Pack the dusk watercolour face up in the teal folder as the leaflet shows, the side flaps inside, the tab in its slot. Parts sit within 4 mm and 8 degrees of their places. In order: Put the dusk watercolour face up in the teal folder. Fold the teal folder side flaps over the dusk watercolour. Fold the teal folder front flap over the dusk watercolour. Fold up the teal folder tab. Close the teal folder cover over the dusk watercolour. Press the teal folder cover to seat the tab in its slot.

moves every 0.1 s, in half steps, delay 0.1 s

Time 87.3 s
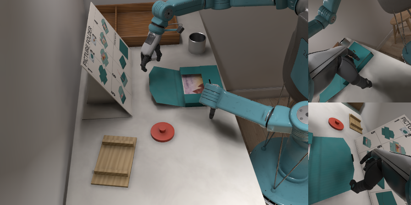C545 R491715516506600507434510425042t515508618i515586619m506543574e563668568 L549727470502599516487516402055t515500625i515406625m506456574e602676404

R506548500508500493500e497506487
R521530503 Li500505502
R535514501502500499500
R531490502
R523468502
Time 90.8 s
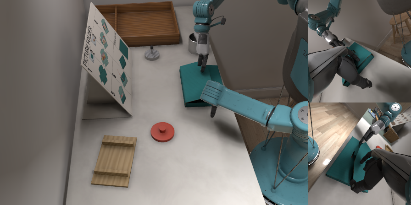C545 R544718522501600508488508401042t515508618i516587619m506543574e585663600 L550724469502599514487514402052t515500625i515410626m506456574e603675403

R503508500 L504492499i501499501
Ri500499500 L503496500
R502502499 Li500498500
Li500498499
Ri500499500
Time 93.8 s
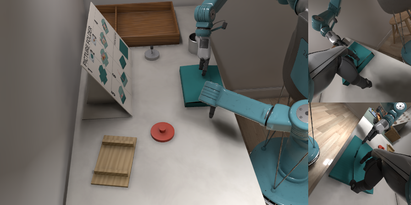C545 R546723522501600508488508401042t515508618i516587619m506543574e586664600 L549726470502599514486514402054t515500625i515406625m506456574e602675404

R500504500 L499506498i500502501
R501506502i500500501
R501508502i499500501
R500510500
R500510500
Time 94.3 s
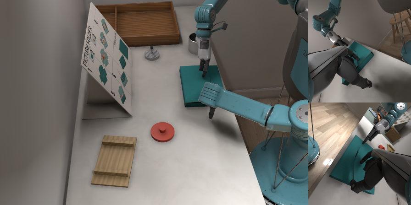C545 R546724522501600508488508401042t515508618i515587619m506543574e586664600 L549726469502599514486515402054t515500625i515406626m506456574e602675405

Ri500499500
hold
hold
R500486503 L500484500
R500464503i500500501 L499462498
R499442511 L499442490i500500499
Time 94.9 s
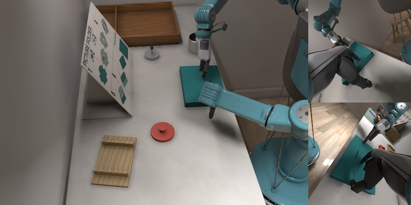C545 R546724522501600508488508401042t515508618i515586619m506543574e586664600 L549725469502599514487514402054t515500625i515407626m506456574e602675404

R499432520i500501500 L501434480i500499500e498462473
R499428530 L502428469i500498500
R499426535 L503426463
R497430537 L501428465
R497438534 L501438467
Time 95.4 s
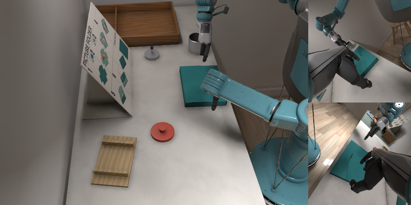C545 R546706528500600508488508401042t515508618i515587620m506543574e590657604 L549708463501599514487514402054t515500625i515406626m506456574e602666397

R498458523 L500460479
R499480511 L501480489
L499492496
R500498500
hold
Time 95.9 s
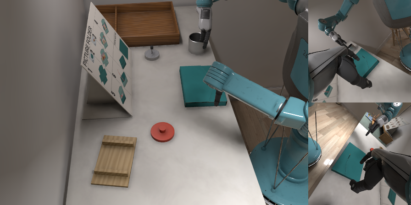C545 R546696533501600508488508401042t515508618i515587620m506543574e592654605 L550698458502599514487514402054t515500625i515406626m506456574e603662394

hold
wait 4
R503500500
hold
R500500500
hold
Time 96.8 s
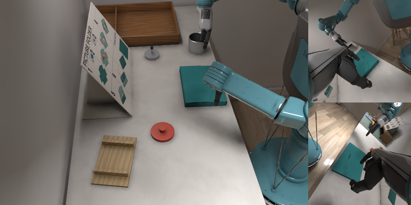C545 R546696533501600508488508401042t515508618i515587620m506543574e592654606 L549698458502599514486514402054t515500625i515406626m506456574e603662394

hold
hold
hold
hold
hold
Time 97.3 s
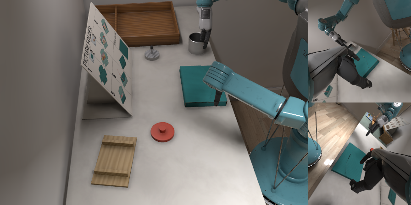C545 R546696533501600508488508401042t515508618i515587620m506543574e592654605 L549698458502599514486514402054t515500625i515406626m506456574e603662394

hold
hold
hold
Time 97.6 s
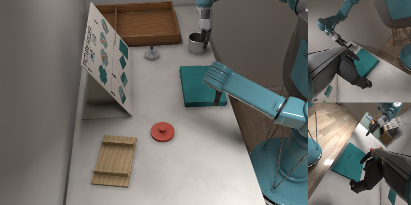C545 R546696533501600508488508401042t515508618i515587620m506543574e592654605 L549698458502599514486514402054t515500625i515406626m506456574e603662394

hold
hold
hold
hold
hold
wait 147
done
